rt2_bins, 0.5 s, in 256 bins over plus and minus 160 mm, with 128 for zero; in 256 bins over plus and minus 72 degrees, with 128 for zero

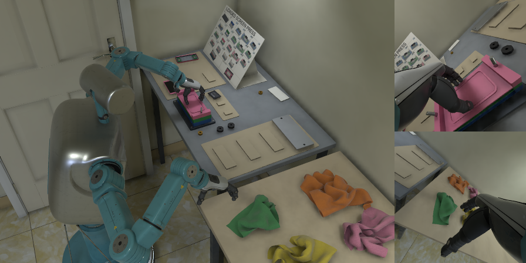R 474 -370 194, 0 0 -100, 100 0 0, 96, tips 15 -12 123, 21 106 124, 4 106 125. L 549 321 76, 1 0 -100, -98 -19 -1, 56, tips 15 -13 124, 21 -85 126, 4 -84 125. Base. Camera 236 -1215 1318, 15 72 -68, 97 -23 -2

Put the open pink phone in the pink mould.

0 128 128 128 128 128 128 0 128 128 128 128 128 128 128 128 128 128 128 136 128 128 128 79 128 126 128 128 131 128 128 128 128 128 128 128
